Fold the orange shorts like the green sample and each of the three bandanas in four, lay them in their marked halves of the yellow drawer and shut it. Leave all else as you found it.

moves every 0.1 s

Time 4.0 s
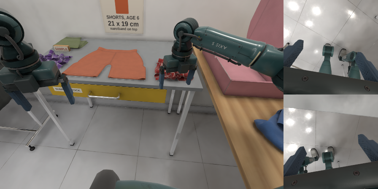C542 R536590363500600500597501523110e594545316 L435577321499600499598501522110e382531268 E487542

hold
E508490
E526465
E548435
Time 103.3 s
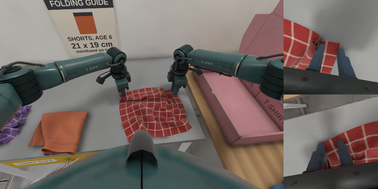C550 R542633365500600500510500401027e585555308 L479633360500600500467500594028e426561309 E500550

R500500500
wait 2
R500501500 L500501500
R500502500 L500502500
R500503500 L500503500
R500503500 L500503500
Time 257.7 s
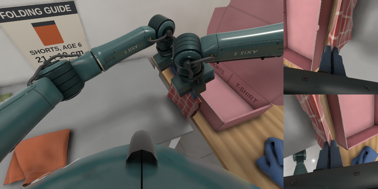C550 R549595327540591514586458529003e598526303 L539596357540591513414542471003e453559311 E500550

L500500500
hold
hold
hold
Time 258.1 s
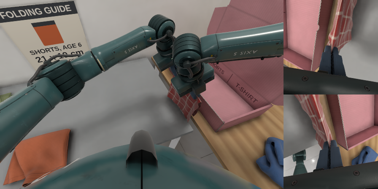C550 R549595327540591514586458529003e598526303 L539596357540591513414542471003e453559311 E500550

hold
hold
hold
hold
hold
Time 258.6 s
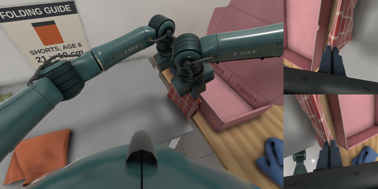C550 R549595327540591514586458529003e598526303 L539596357540591513414542471003e453559311 E500550

hold
hold
hold
R498503500 L498502500
R496507500 L496503499
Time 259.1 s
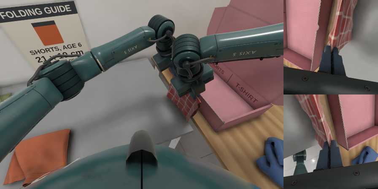C550 R548596327540591514586458529003e598526303 L538596357540591513414542471003e452559311 E500550

R493512499501500499500 L493505499501500499500
R490514498501500498500 L490506498
R487513497 L488506496501500498500
R485511496500500498500 L485505495
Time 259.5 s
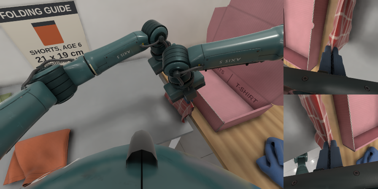C550 R544601326542590514585456529003e593529306 L534599355542590515415544471003e447562311 E500550

R482509494501500498500 L483505494500500498500
R480507493501500497500 L481505494500500497500
R479506493501500497500 L479505493501500497500
R479506493501500498500 L478505493501500497500
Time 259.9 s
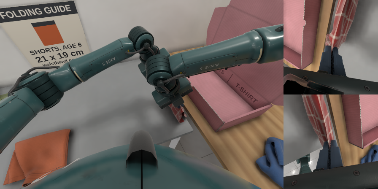C550 R535604323545588515583452528003e583531310 L525601352545588516417548472003e437566309 E500550

R479506493501500498500 L479506493501500497500
R480507493501500497500 L481507493501500497500
R481508494501500497500e472500506 L482509493501500498500
R483509494501500497500e471494504 L483511494501500497500e481513489
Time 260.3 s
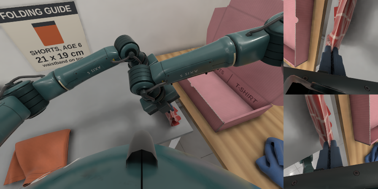C550 R527608320549586517581448527003e572534313 L517604350549586517419552472003e426571305 E500550

R484510494501500497500e471496503 L484514494501500497500
R484511494501500497500e474505502 L484515495501500497500
R484511495501500498500e479511502 L484514496501500497500
R485512495501500498500e478511501 L485516495500500497500
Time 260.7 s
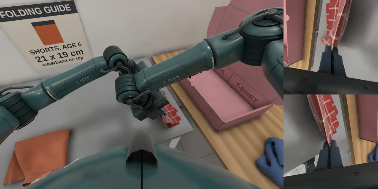C550 R520612318552583518579445526003e561535314 L510610347553583518421556473003e418576300 E500550

R486512495501500498500e479510500 L486515495501500498500e492505493
R486514495501499498500 L485517495501500498500e485509488
R486513496 L485515495
R486514495500500499500 L486517495500500498500
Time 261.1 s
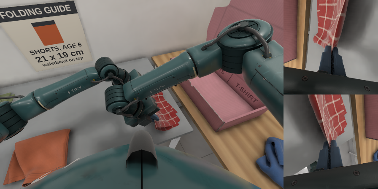C550 R515618316554582519577442526003e553539314 L504617345555581519423558474003e412579295 E500550

R486514495500500498500 L487516496
R487514495501500498500 L487517496501500499500
R487515496 L487517495501500498500
R488515496501500499500 L487517495
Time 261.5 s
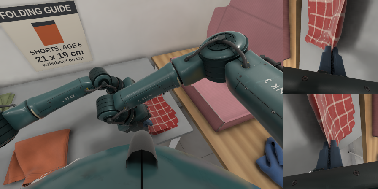C550 R509624314556580519576440525003e545544313 L499624343557580519424560474003e407581289 E500550

R489515497 L488517496500500499500
R490514497500500499500 L490516497501500499500
R492511497500500499500 L492513498
R494508498 L494509499500500499500
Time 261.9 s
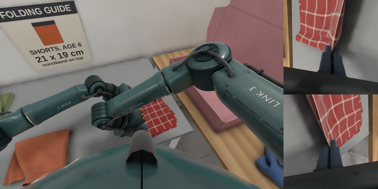C550 R505629312558579519575439525003e539549311 L495629342558579520425561475003e404583285 E500550

L497505499
hold
hold
R500500500500500499500
hold
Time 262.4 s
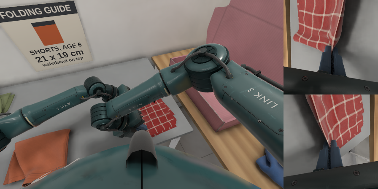C550 R505630312558579520575439525003e538550311 L494631342558579520425562474003e403584284 E500550

hold
R500500499500500500516 L500499500500500500515
hold
R500500500 L500500500
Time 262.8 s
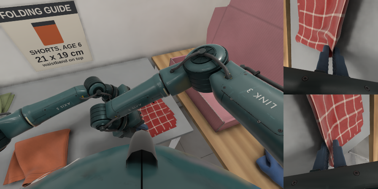C550 R505630312558579519575438525015e538550311 L494631342558579520425562475014e403584284 E500550

hold
hold
hold
R498500497 L497500499
R495500493 L492500498
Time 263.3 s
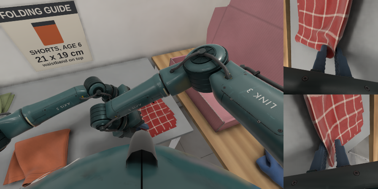C550 R504630312558579519575438525019e537550310 L494631342558579520425562474018e403583284 E500550

R492500488 L487500497
R490500486 L484500496
R487500486 L481499495
R485499487 L480498494
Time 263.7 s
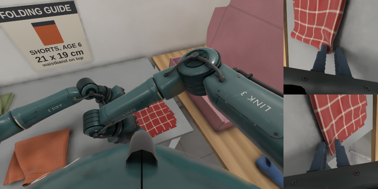C550 R500630306558579520575439525019e533551309 L487631340558579520425562474018e398582281 E500550

R483495487 L480494494
R483492488500500501500 L481490495
R488489493499500503500 L484487496500501502500
R495487498498500505500 L488487496499501504500
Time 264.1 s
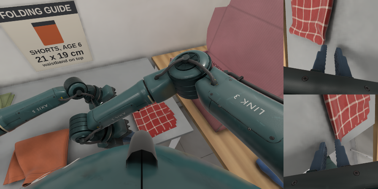C550 R494627302557580519576440526019e529551307 L480627338558579520425561475018e392578277 E500550

R499484502498500507500 L492485497498501506500
R500482504497500509500 L493485498497502507500
R501481506497499510500 L495485498497502507500
R502481508497499509500 L496485498498501507500
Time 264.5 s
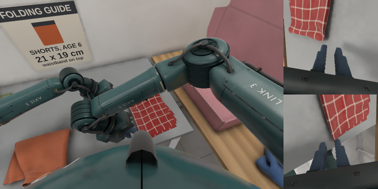C550 R493619303546587516582451528019e537545311 L476621337550585516419553475018e391574280 E500550

R502484507498500507500 L498488499498501506500
R501488505498500504500 L499491499499501504500
R501493503499500502500
L500498500
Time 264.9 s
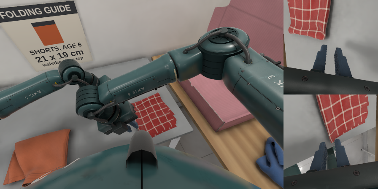C550 R494614306540591514586458530019e543541313 L476617336545588514416547475018e391572282 E500550

R500500500
hold
hold
hold
R504498501500500501500 L496499497499503501512
